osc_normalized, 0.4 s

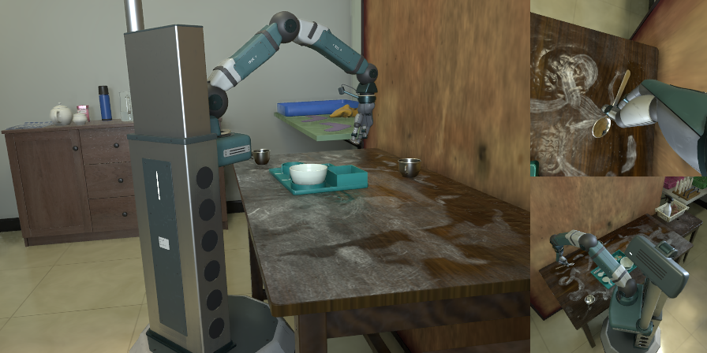R 545 -246 68, -60 -12 -79, 78 16 -61, 0, tips 40 49 119, 20 51 122, 5 41 64. Base. Camera -892 -1047 315, 73 64 -22, 65 -76 -5

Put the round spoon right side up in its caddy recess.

[-0.398, 0.000, 0.038, 0.002, 0.027, -0.839, 1.00, 0.000, 0.000, 0.000, 0.000, 0.000, 0.000, 0.000, 0.000, 0.000, 0.000, 0.000, 0.000]
